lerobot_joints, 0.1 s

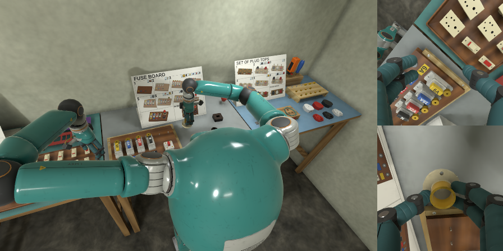R joints 77 33 -59 95 -104 100 76, 439 -42 84, 0 -1 -100, -100 4 0, 24, tips 0 -19 145, 12 22 146, -12 21 146. L joints 62 115 -59 123 -73 76 67, 300 440 171, 1 0 -100, 75 66 1, 61, tips 0 40 145, 12 -39 146, -12 -38 146. Torso joints 486. Base. Camera -278 267 856, 63 -28 -72, -35 -93 6
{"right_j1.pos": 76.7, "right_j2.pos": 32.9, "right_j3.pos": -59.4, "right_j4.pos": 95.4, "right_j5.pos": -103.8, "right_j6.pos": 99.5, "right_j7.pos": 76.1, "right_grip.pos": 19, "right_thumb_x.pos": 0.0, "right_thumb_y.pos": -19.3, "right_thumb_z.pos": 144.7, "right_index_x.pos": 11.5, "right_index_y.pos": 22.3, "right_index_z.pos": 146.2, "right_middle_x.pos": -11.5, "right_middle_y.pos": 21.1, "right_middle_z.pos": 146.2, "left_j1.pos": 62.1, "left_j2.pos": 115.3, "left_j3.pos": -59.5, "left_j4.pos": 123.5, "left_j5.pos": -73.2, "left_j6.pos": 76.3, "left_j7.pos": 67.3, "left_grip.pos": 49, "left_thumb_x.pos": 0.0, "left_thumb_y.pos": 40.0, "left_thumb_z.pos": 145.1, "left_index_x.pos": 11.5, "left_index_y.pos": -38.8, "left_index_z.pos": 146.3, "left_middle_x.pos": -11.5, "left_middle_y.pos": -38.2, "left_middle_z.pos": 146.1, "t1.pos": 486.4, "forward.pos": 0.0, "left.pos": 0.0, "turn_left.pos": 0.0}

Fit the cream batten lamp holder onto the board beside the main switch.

{"right_j1.pos": 81.7, "right_j2.pos": 24.6, "right_j3.pos": -62.2, "right_j4.pos": 89.0, "right_j5.pos": -103.2, "right_j6.pos": 98.3, "right_j7.pos": 79.2, "right_grip.pos": 7, "right_thumb_x.pos": 0.0, "right_thumb_y.pos": -5.3, "right_thumb_z.pos": 138.7, "right_index_x.pos": 11.5, "right_index_y.pos": 11.1, "right_index_z.pos": 143.0, "right_middle_x.pos": -11.5, "right_middle_y.pos": 10.9, "right_middle_z.pos": 143.0, "left_j1.pos": 62.2, "left_j2.pos": 115.5, "left_j3.pos": -59.4, "left_j4.pos": 123.5, "left_j5.pos": -73.1, "left_j6.pos": 76.2, "left_j7.pos": 67.2, "left_grip.pos": 49, "left_thumb_x.pos": 0.0, "left_thumb_y.pos": 40.8, "left_thumb_z.pos": 145.1, "left_index_x.pos": 11.5, "left_index_y.pos": -39.1, "left_index_z.pos": 146.3, "left_middle_x.pos": -11.5, "left_middle_y.pos": -38.3, "left_middle_z.pos": 146.1, "t1.pos": 486.1, "forward.pos": 0.0, "left.pos": 0.0, "turn_left.pos": 0.0}
